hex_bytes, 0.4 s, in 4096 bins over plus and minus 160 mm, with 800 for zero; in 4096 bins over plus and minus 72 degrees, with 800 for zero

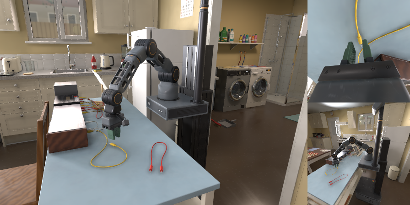R -187 414 848, 0 100 0, -59 0 -81, 22. Base. Camera 472, 0 28 96, 100 -1 0

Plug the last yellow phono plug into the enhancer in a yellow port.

8327FF9AE8008007F9C37800800800
